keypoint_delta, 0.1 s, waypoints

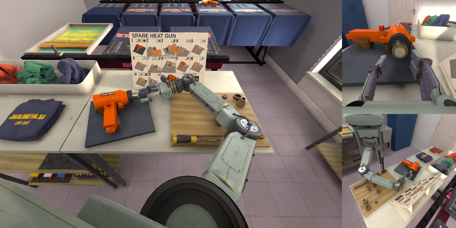R -144 477 523, -96 18 -21, -22 -1 98, 53. Base. Head 20 50. Camera 531, 0 77 64, 100 0 0

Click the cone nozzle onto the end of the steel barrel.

R501486500502501490498501510 B500500501 E503499
